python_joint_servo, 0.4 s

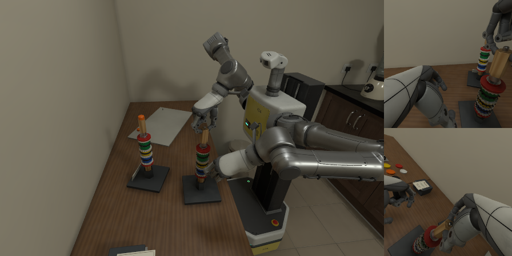R joints 139 20 -88 94 100 -71 93, 496 250 323, 0 0 -100, 98 21 0, 10, tips 17 33 122, 19 69 123, 7 48 67, -11 47 60. L joints 89 119 -84 118 -63 43 -147, 479 372 230, 8 -49 -87, -99 -16 0, 32, tips 14 -17 123, 16 -84 124, 7 -47 80, -11 -43 71. Torso joints 563. Base. Camera 691 834 710, -21 -83 -52, -97 23 2
right.servo_j([2.432, 0.347, -1.535, 1.641, 1.738, -1.241, 1.626])
right.gripper.move(0.010)
right.move_thumb(0.017, 0.033, 0.122)
right.move_index(0.019, 0.069, 0.123)
right.move_middle(0.007, 0.048, 0.067)
right.move_ring(-0.011, 0.047, 0.060)
left.servo_j([1.547, 2.076, -1.464, 2.062, -1.108, 0.756, -2.568])
left.gripper.move(0.032)
left.move_thumb(0.014, -0.017, 0.123)
left.move_index(0.016, -0.084, 0.124)
left.move_middle(0.007, -0.047, 0.080)
left.move_ring(-0.011, -0.043, 0.071)
torso.move(0.563)
base.move(0.000, 0.000, 0.000)

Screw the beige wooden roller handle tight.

right.servo_j([2.418, 0.360, -1.523, 1.652, 1.726, -1.222, 1.580])
right.move_thumb(0.017, 0.031, 0.122)
right.move_index(0.019, 0.070, 0.123)
right.move_middle(0.007, 0.048, 0.068)
right.move_ring(-0.011, 0.046, 0.060)
left.gripper.move(0.031)
left.move_middle(0.007, -0.047, 0.079)
